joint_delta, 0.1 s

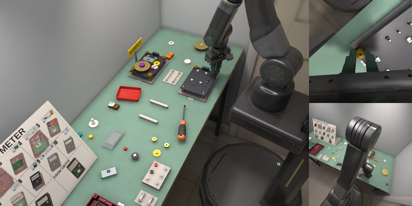R joints 2 39 124 0 17 -157, 349 -76 54, 0 0 -100, 41 91 0, 18. Torso joints 492. Base. Camera -84 888 947, 45 -51 -73, -79 -61 -5

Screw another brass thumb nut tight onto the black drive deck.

R500499498501504763494 B500500500
